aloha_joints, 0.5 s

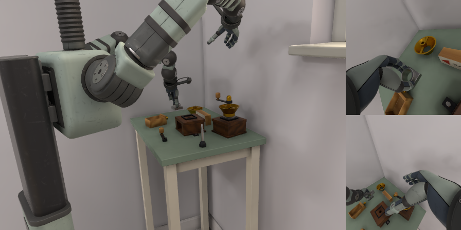R joints 145 33 44 91 14 -27 11, 574 -62 390, -9 75 -66, 100 5 -7, 81, tips 13 -10 103, 18 89 104, 3 90 105, -11 90 102. L joints 110 22 54 83 76 14 29, 595 251 95, 10 -5 -99, -54 -84 -1, 33, tips 13 -16 105, 20 -61 105, 5 -62 105, -9 -36 47. Torso joints 759. Base. Camera -209 -808 429, 57 77 -28, 79 -61 -7
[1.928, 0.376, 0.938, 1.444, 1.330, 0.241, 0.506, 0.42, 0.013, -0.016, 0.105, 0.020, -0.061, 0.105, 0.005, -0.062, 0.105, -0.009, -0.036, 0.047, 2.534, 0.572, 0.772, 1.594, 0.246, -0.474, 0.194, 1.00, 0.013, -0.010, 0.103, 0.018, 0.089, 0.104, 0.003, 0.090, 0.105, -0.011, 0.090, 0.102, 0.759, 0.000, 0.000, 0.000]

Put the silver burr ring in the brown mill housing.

[2.146, 0.026, 0.781, 1.599, 1.248, -0.053, 0.839, 0.23, 0.014, -0.031, 0.102, 0.019, -0.054, 0.104, 0.005, -0.053, 0.103, -0.008, -0.036, 0.047, 2.534, 0.572, 0.773, 1.593, 0.246, -0.475, 0.195, 1.00, 0.013, -0.010, 0.103, 0.018, 0.089, 0.104, 0.003, 0.090, 0.105, -0.011, 0.090, 0.102, 0.759, 0.000, 0.000, 0.000]
